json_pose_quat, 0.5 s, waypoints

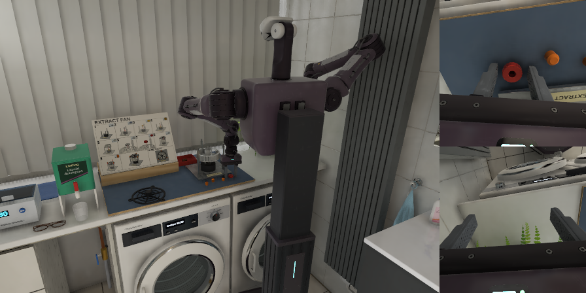R 366 -343 315, 0 0 -100, -9 100 0, 110. L 443 64 27, 0 0 -100, 3 100 0, 44. Base. Camera -956 533 739, 90 -26 -34, -28 -96 0
{"right": {"position": [0.366, -0.343, 0.315], "rotation": [0.002, 0.047, -0.999, -0.002], "gripper": 0.110}, "left": {"position": [0.443, 0.064, 0.027], "rotation": [0.001, 0.013, 1.000, 0.002], "gripper": 0.044}, "base": [0.000, 0.000, 0.000]}

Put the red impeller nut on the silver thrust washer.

{"right": {"rotation": [-0.001, 0.048, -0.999, 0.000]}, "left": {"position": [0.443, 0.063, 0.028], "rotation": [0.005, 0.014, 1.000, 0.000], "gripper": 0.000}, "base": [0.000, 0.000, -0.001]}
